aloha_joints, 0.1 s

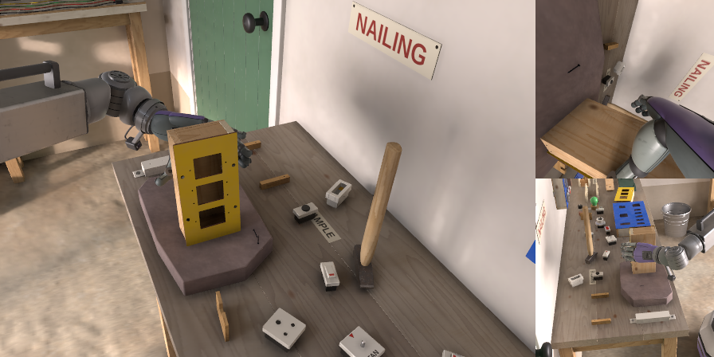R joints -36 78 168 -73 -87 23, 660 190 142, -5 -94 -34, 100 -5 -2, 93, tips 15 -29 110, 22 123 106, 4 124 110, -12 125 107, -31 121 80. Torso joints 685. Base. Camera 481 -378 601, 37 70 -62, 90 -44 3
[-0.637, 1.358, 0.168, -1.282, -1.524, 0.408, 1.00, 0.015, -0.029, 0.110, 0.022, 0.123, 0.106, 0.004, 0.124, 0.110, -0.012, 0.125, 0.107, -0.031, 0.121, 0.080, 0.685, 0.000, 0.000, 0.000]

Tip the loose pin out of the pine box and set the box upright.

[-0.637, 1.358, 0.168, -1.282, -1.524, 0.408, 1.00, 0.015, -0.030, 0.110, 0.021, 0.123, 0.105, 0.004, 0.124, 0.110, -0.012, 0.125, 0.106, -0.030, 0.120, 0.082, 0.685, 0.000, 0.000, 0.000]
